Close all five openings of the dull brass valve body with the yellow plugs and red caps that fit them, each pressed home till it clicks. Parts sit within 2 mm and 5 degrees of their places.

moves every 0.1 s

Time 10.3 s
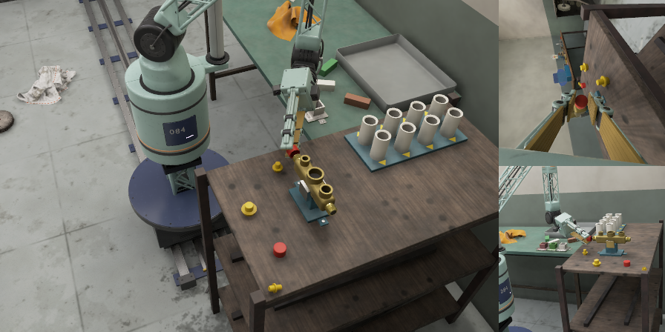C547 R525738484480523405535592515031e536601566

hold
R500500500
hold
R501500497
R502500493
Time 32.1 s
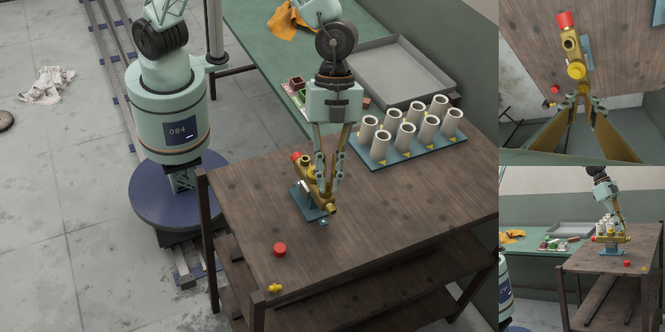C547 R544720435500590457600500500014e477572538

R500515500
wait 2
R500506500
R500499500
R500497500
hold
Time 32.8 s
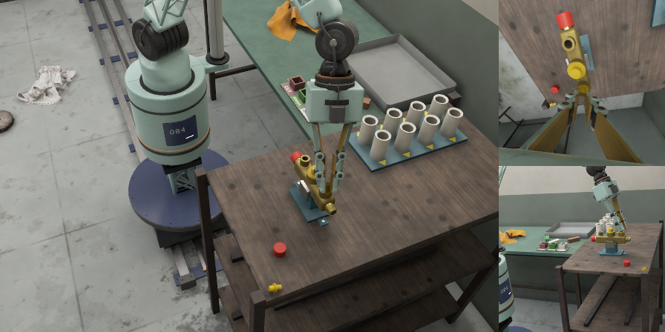C547 R544720435500591458600500500014e477572538

hold
hold
R500500500
R500500500501500500500
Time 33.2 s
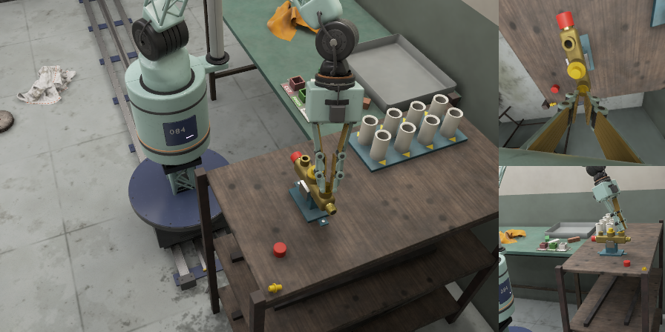C547 R544719435500590457600500500014e477572538

hold
hold
hold
hold
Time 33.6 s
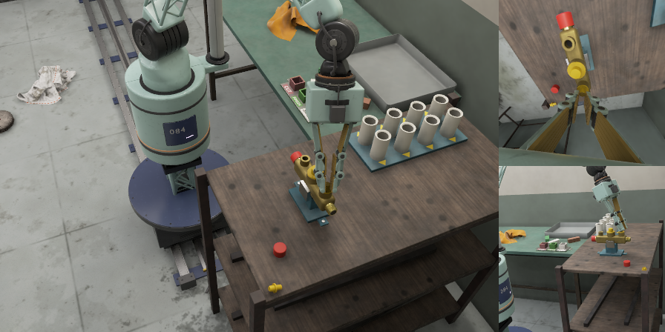C547 R544719435500590457600500500014e477572538

hold
hold
hold
R500500500500500500519
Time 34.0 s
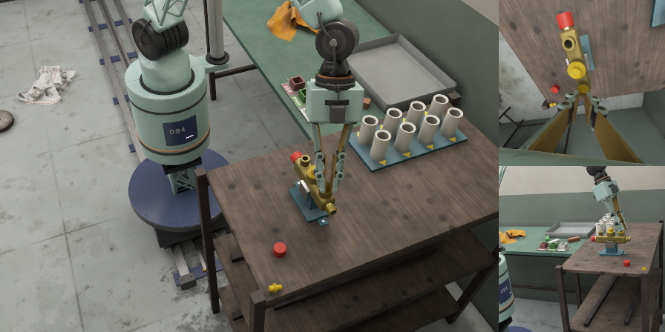C547 R544719435500590457600500500014e477572538

hold
hold
hold
hold
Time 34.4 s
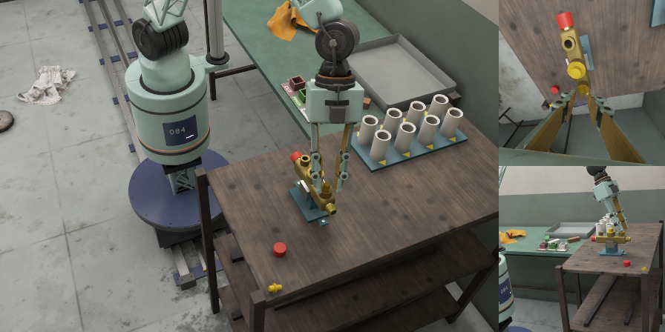C547 R544719435500591458600500500033e477572538

R499498497500502500500
R499495493501505500500
R496496485502509499500
R493500478503513498500
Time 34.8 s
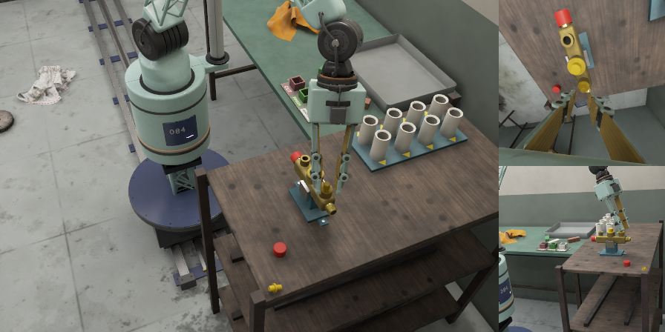C547 R543718432498591459600499493033e478573536

R489506473503517497500
R487509471503519497500
R485511471503519498500
R485512471503519498496
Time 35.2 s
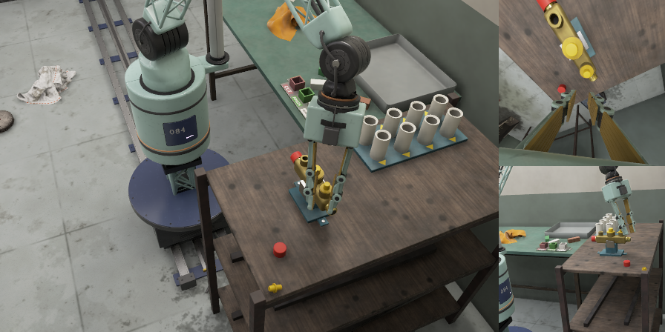C547 R538721421492594466595496468033e480578525

R485513472503519497500
R485514472503519497500
R485514473503519498500
R484516473503519498500
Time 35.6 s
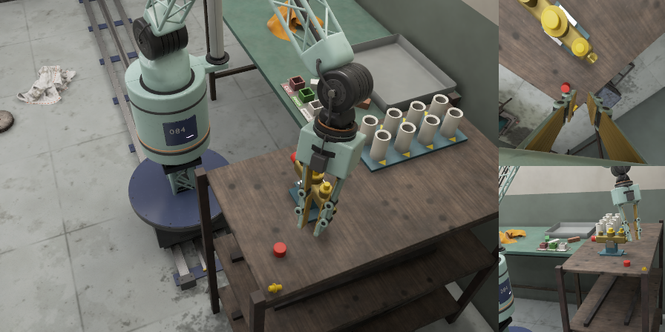C547 R531727409487596475581496442029e482586513

R484516473503519497500
R484516473502519497500
R485517473502519497500
R485518474503519498500
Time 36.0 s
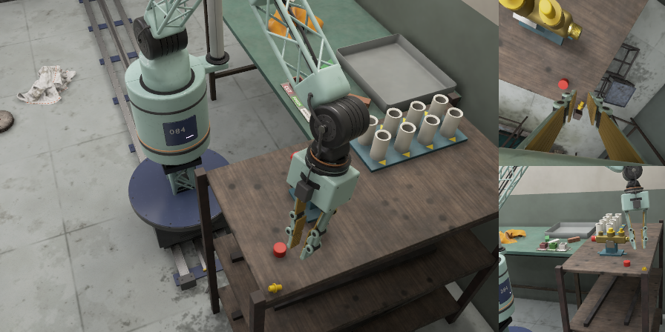C547 R525734398486598484562496422029e482595500

R484517474503519498500
R485518476503518497500
R487517481502515497500
R490515485501512498500
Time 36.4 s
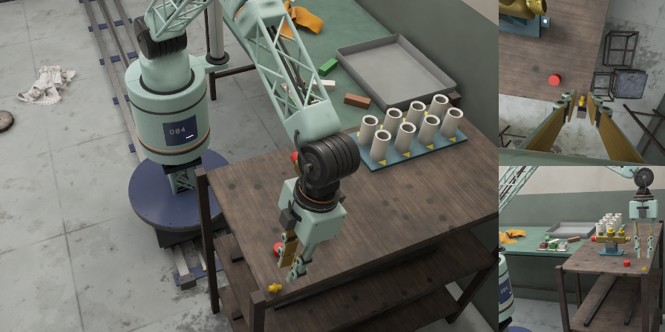C547 R519741388486599494539499408029e480605487

R494511492501509499500
R497507496500505500500
R499504498500502500500
hold
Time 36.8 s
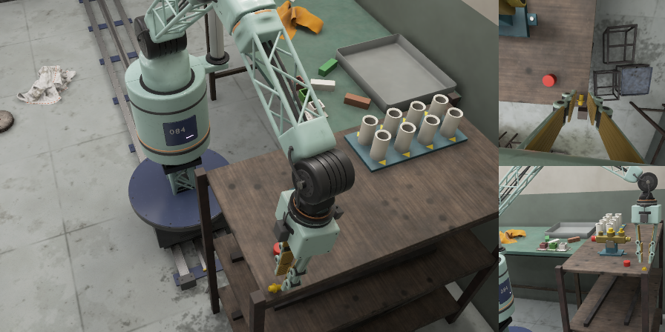C547 R517744386486599496531501405029e480609483

hold
hold
R499505500
R499511500
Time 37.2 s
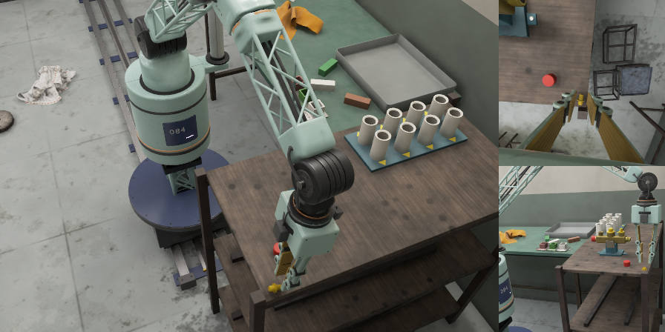C547 R517745386486599496531500405029e480609483

R498515500
R498515500
R497513500
R498511499
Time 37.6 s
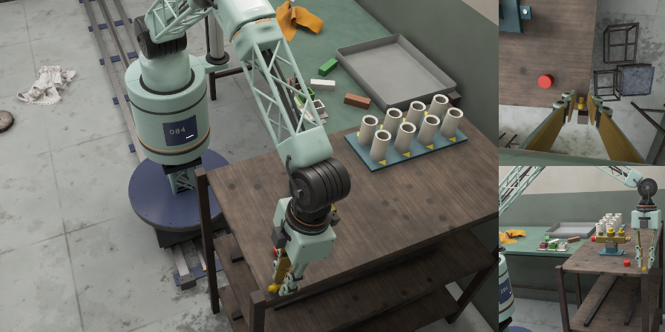C547 R516751386486599496531501405029e480611481

R499506499
R500502500
hold
R500500500499500500471
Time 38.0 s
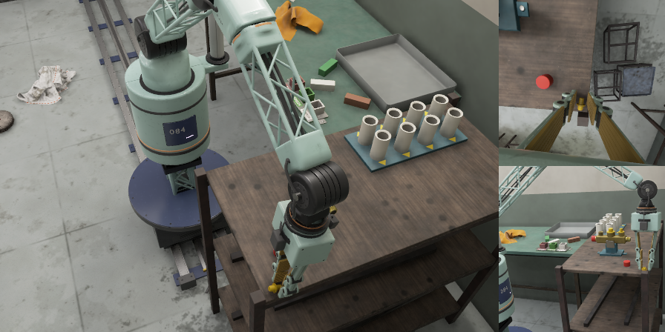C547 R516752386486599496531500405029e480611481

hold
hold
hold
hold
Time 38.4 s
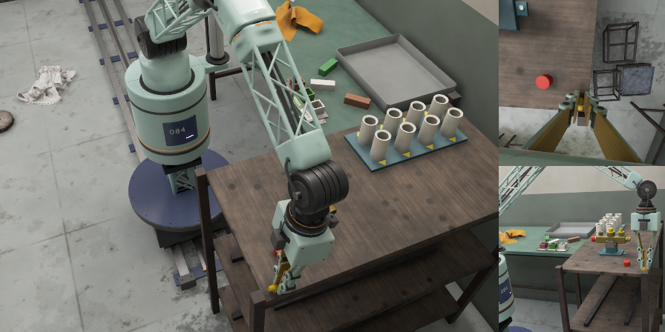C547 R516752386486599495531500405012e480611481

hold
hold
hold
R500495502501501497500
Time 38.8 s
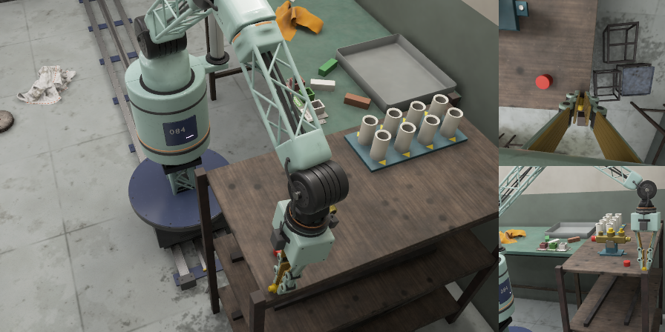C547 R516752386487599495531500405011e480611481

R499490505501501494500
R498485511502501489500
R498483517503501486500
R497480523504502482500
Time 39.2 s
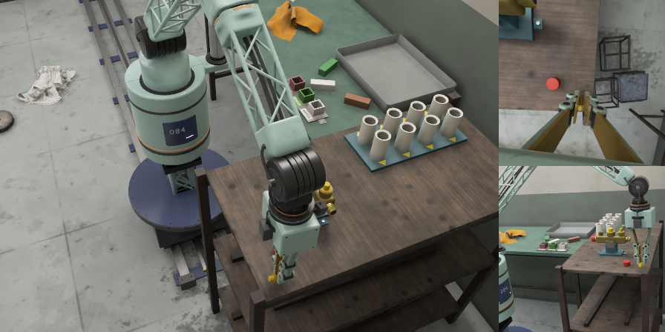C547 R515746391501600497529497404011e473604485

R497479528504503480500
R497480530505503479500
R498481530505502479500
R499482530505502479500
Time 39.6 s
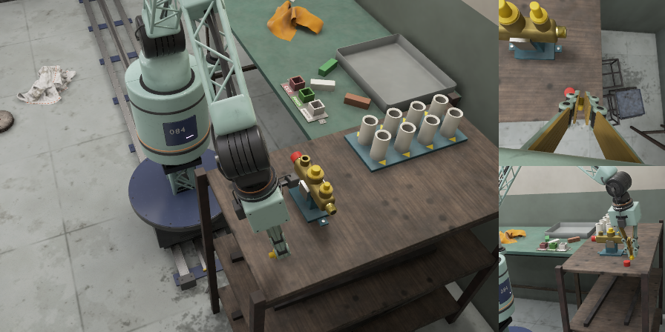C547 R514738403529596500524493403011e459591493

R500482531505502478500
R500483531505501478500
R500485530505501479500
R501485530505501479500
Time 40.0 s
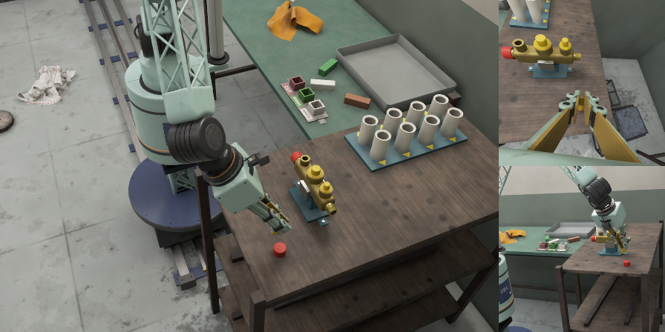C547 R514732416555583503519491402011e448584499

R503485531505501479500
R503486530505501479500
R504487530505501479500
R505487530505501478500
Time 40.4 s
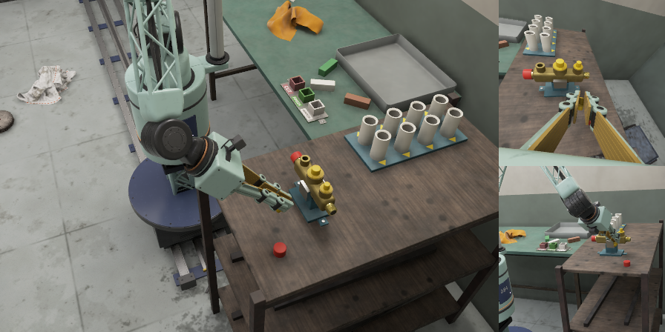C547 R516726428576564504513491401011e439582501

R506487530505501478500
R507489530505501478500
R507489530505501479500
R508490530504501478500
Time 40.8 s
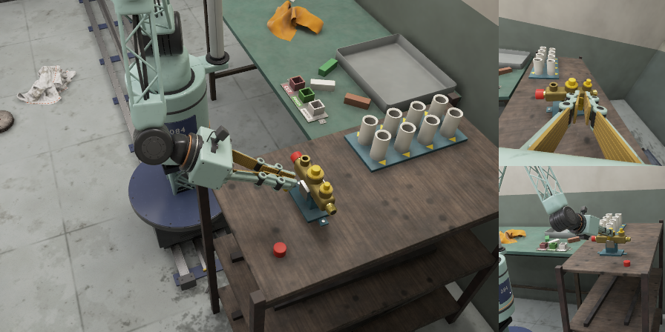C547 R518721441592540504507493400011e435584497

R509490530504501478500
R510491529504501478500
R511492529504500478500
R512493529504500478500
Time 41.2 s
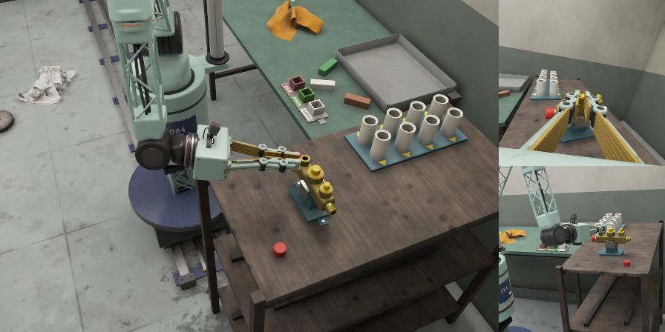C547 R522718453599513501502496400011e435592487

R514495528503500479500
R512497524503500482500
R510499518502500485500
R506502512502499489500
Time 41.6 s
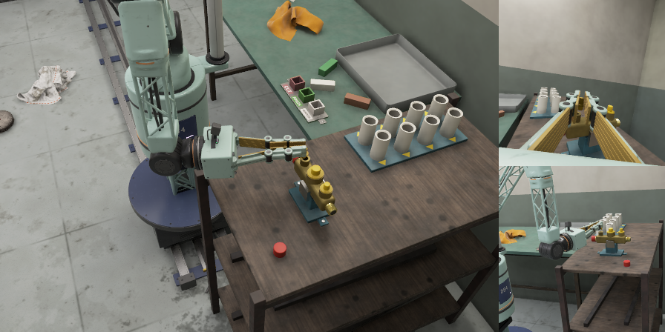C547 R527717462600491499499499400011e441605474

R504504506501499493500
R501503502
hold
hold
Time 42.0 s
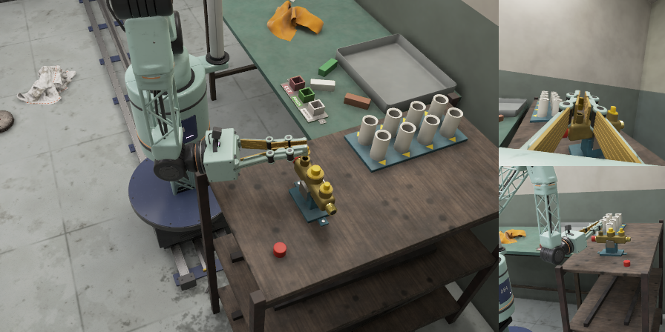C547 R528717463599486500500500400011e443611469

R500500500500500500500
hold
R501504500
R501507501
R501509500
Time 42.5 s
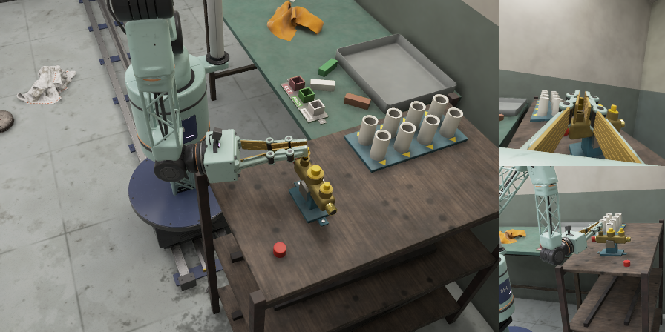C547 R528719463599486500500500400011e443613468

R500508500
R500509500
R500510500
R500511500
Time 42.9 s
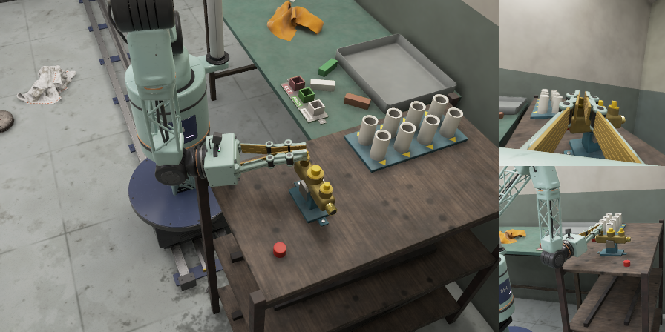C547 R528722463599486500500500400011e444616465

R500511500
R500510500
R501511500
R501512500
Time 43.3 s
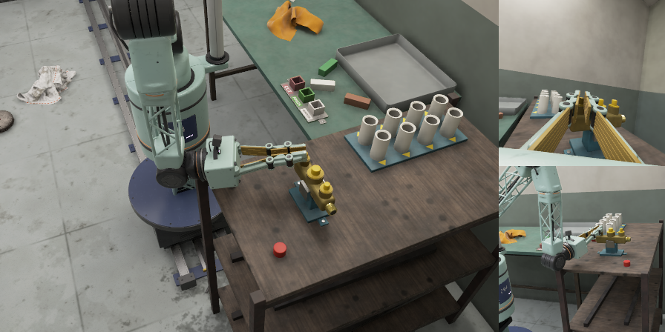C547 R528723463599484500500500400011e444619463

hold
hold
R501505500
R501499500
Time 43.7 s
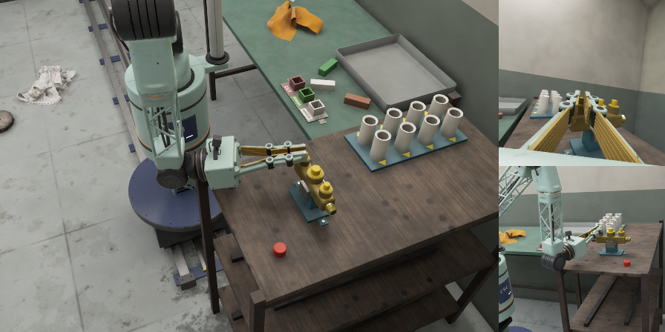C547 R528723463599484500500500400011e444619463

R501497500
hold
hold
R500499500
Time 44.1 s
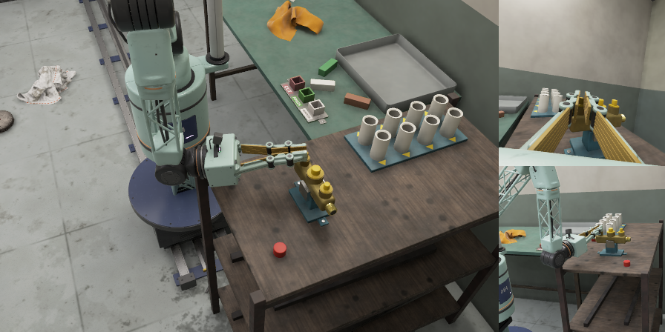C547 R528723463599487500500500400011e444616465

R500500500500500500500
hold
hold
hold
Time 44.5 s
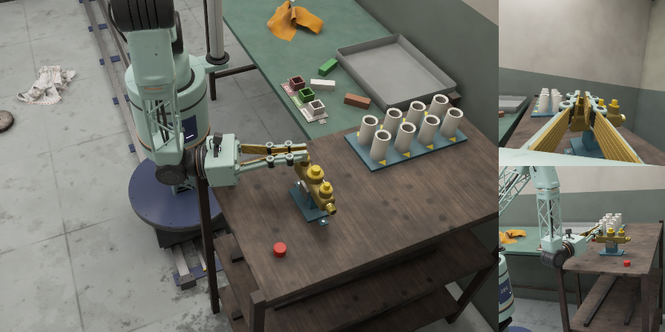C547 R528723463599487500500500400011e444616465

R500500500500500500525
hold
hold
hold
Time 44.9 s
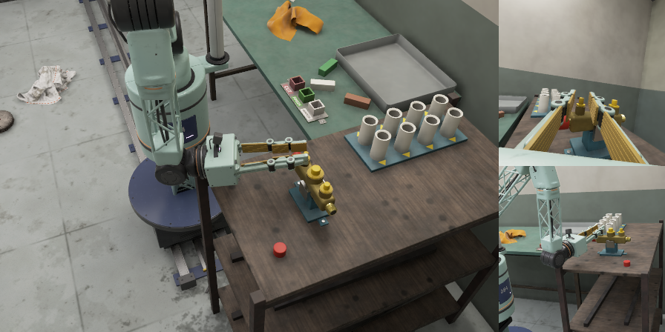C547 R528723463599487500500500400036e444616465

hold
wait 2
R495500500501501501500
R489501500501502503519
R480502496502505506500
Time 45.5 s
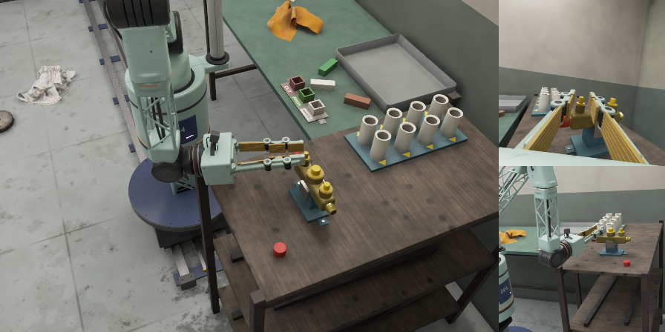C547 R525723463599489498498501400036e442614466

R474506490503507510500
R473509480503508513500
R478512470503508515500
R486513463504509516500
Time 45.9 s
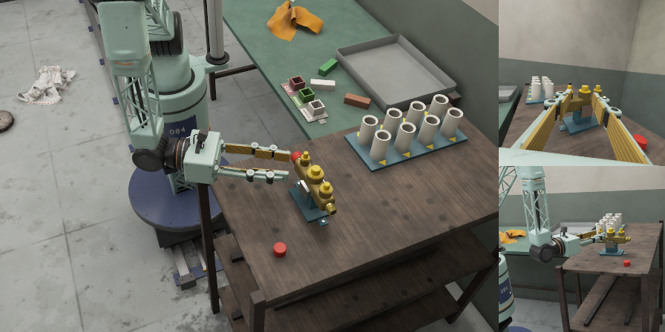C547 R515727453599507486486504401055e431605473

R492513460504510516500
R496513458504511517500
R497514457504512517500
R497514458503512517500
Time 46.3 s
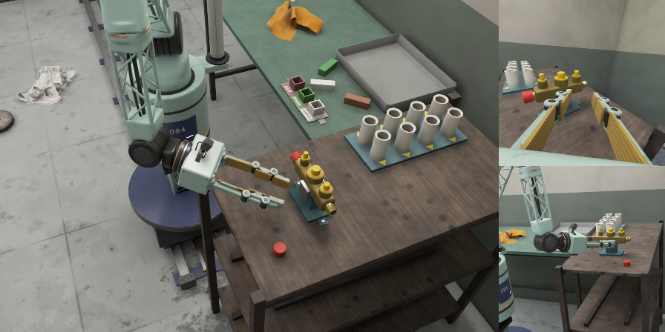C547 R513733436593528475472506404055e432595483

R497515458503512517500
R496514459503513517500
R494515461504513517500
R494514468503511515500
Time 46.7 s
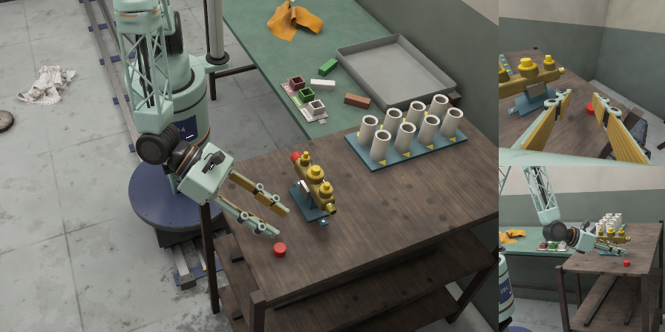C547 R511739421582545466459504409055e436589490

R495513474502509513500
R498511484501507509500
R501508491501505506500
R501505496500503504500
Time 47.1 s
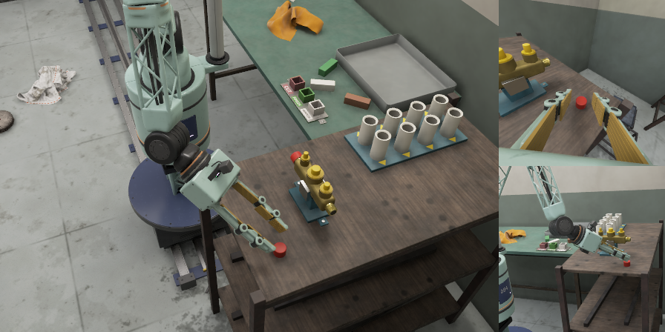C547 R509744413572557460451501413055e440588493

hold
hold
R503505499
R505510498
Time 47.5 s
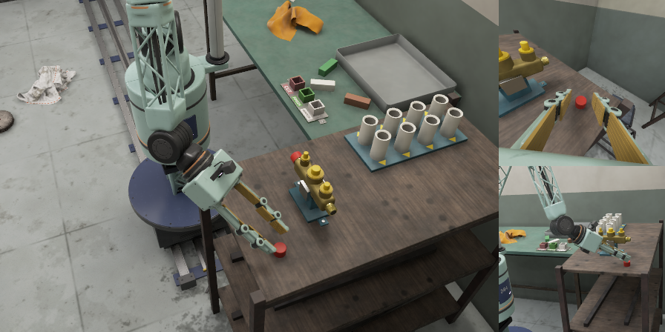C547 R510745413571557460451500413055e441588493

R507514496
R506513497
R505512497
R504509498
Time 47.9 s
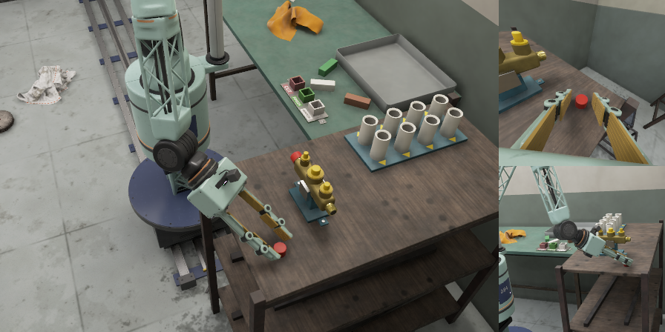C547 R512750412571557460451500413055e444592489

R502505499
R501502499
hold
R500500500500500500460
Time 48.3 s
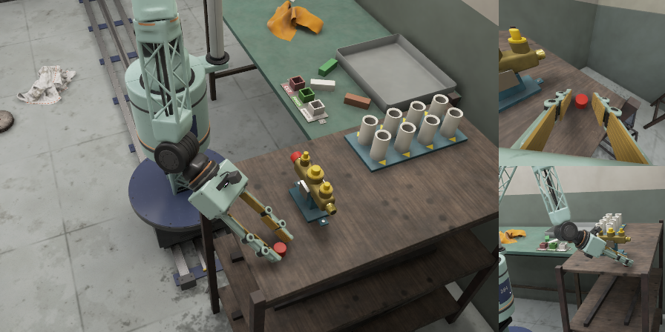C547 R513751411571557459450500413055e444593488

R500500500500500500460
R500500500500500500460
R500500500500500500460
R500500500500500500466
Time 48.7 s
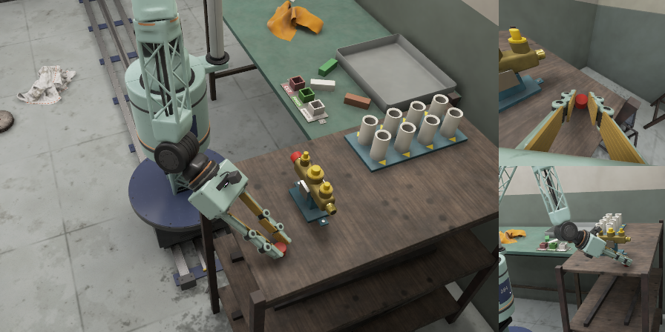C547 R513751411571557459450500413032e444593488

hold
hold
hold
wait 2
R501498500502500501500
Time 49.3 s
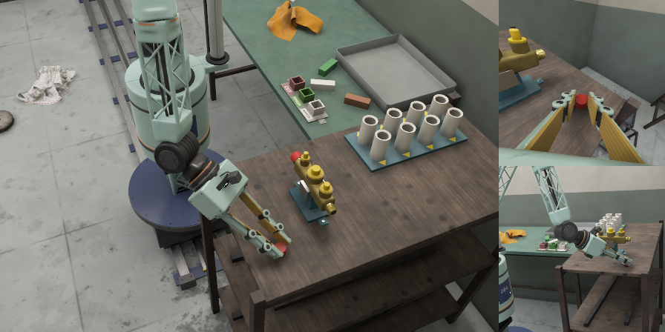C547 R513751411571557459450500413031e444593488

R501495500505500502500
R503492500508500503500
R505490499510499504500
R509489498512499504500
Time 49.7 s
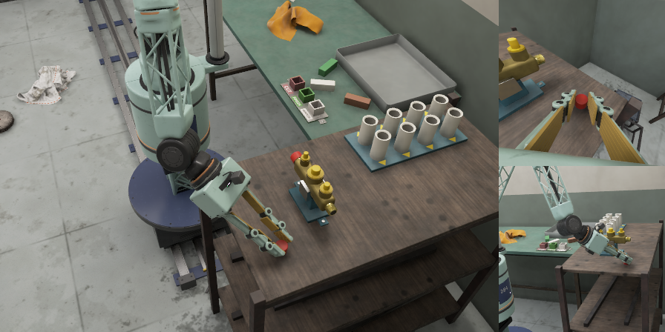C547 R514748411570563466451507413031e445589492

R510490499513499505500
R511491499513499505500
R511491499513499504500
R512492499514499504500
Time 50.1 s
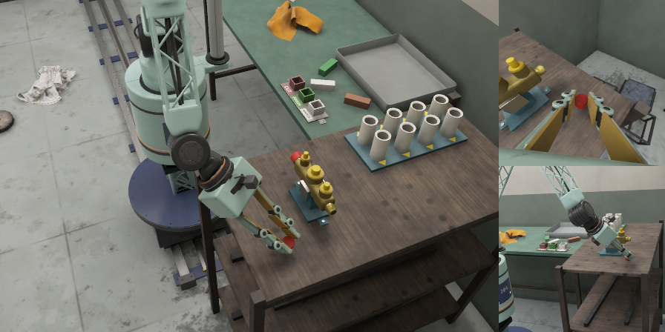C547 R518744411565573480451520415031e447587495

R514493499514499504500
R515493499515499505500
R516494499517499506500
R518494500518499506500
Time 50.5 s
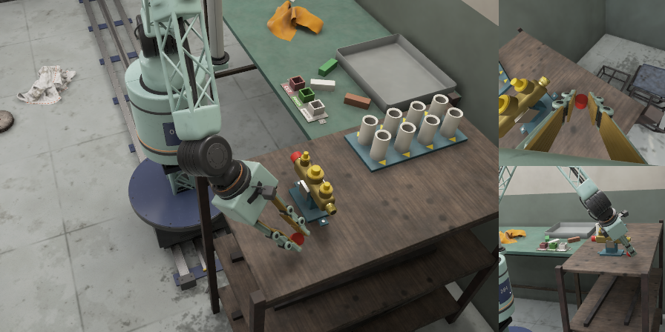C547 R525741410559580498450535421031e452590493

R519495500519499506500
R519495500519499506500
R520496500520499505500
R520496501520499505500
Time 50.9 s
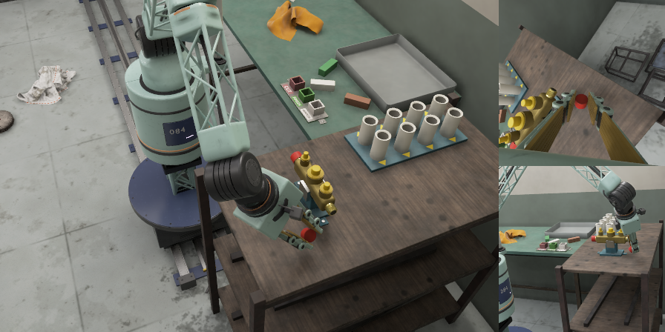C547 R532739410551584521447550432031e459600484

R520497501520499505500
R520497502520499505500
R520498503520499505500
R520498504521499504500
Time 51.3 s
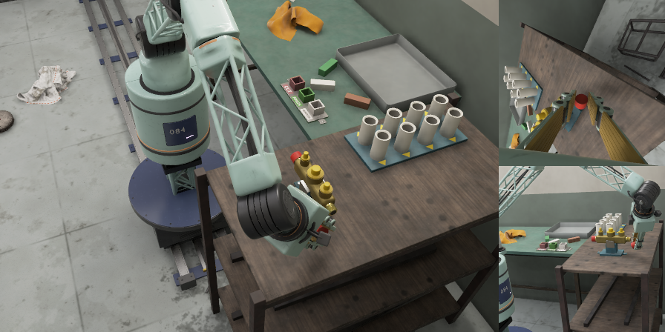C547 R540737411542580544442560446031e468616472

R521498504521499504500
R520499505521499504500
R518499507520499504500
R514500508518499503500
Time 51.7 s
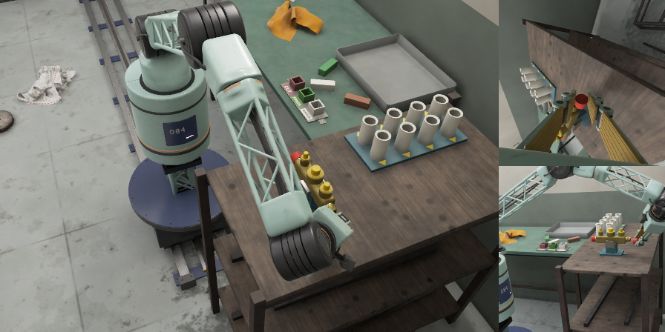C547 R548736412534569564436567462031e477637461

R510500508515499501500
R505500507511500500500
R502500505507500500500
R501500503
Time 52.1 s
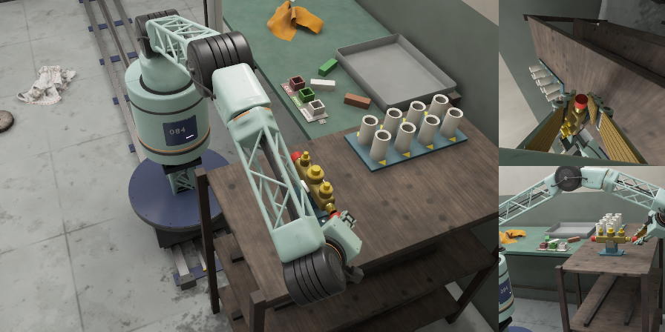C547 R550736415532559574434570472031e480648456

R501501501502500499500
hold
R500501500
R500500501
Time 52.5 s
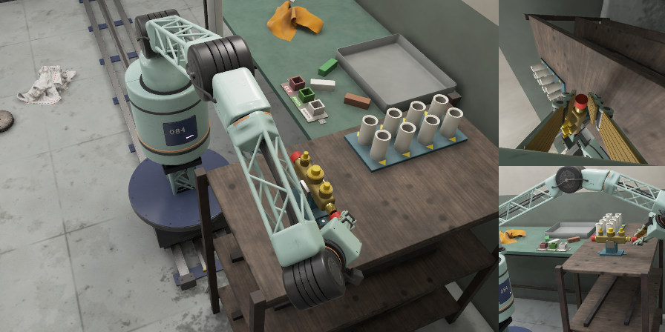C547 R550736415532558575435571473031e480650455

R499500504
R498501507
R497501510
R496500510
